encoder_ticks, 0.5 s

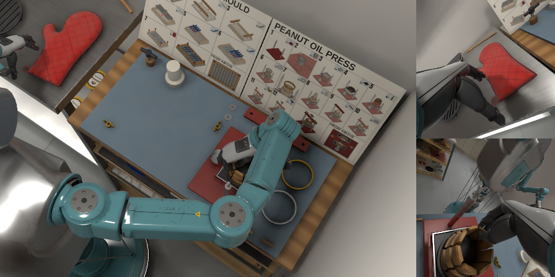R joints 84 75 -89 76 123 -101 -119, 359 -456 156, -3 3 -100, -52 85 5, 4, tips 15 37 124, 24 56 126, 7 56 125. L joints 11 39 -7 134 28 -93 30, 415 281 122, 0 0 -100, -100 0 0, 96, tips 15 12 123, 21 -106 124, 4 -106 125. Torso joints 361. Base. Camera -57 -578 1387, 34 16 -92, 42 -91 -1
3007,2896,1040,2916,3453,897,695,4,15,37,124,24,56,126,7,56,125,2175,2487,1964,3569,2364,994,2393,96,15,12,123,21,-106,124,4,-106,125,361,0,0,2048

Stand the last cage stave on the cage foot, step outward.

3011,2899,1044,2920,3453,893,701,10,15,34,125,24,59,126,7,60,126,2175,2487,1964,3569,2364,994,2393,96,15,12,123,21,-106,124,4,-106,125,361,0,0,2048
